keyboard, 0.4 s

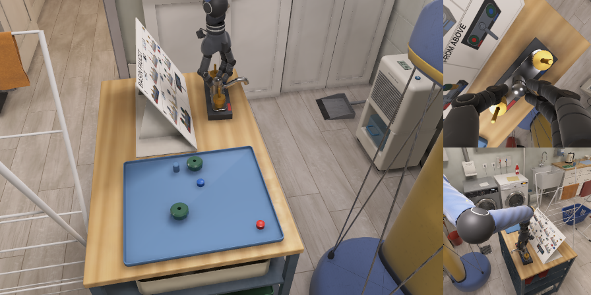R -18 738 1136, 0 100 0, 73 0 69, 33, tips 0 -29 177, 15 26 178, -15 27 178. Camera 837, 0 69 73, 100 0 0

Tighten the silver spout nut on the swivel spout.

> x11 thumb 0 6 -1 index 0 -5 0 middle 0 -3 0
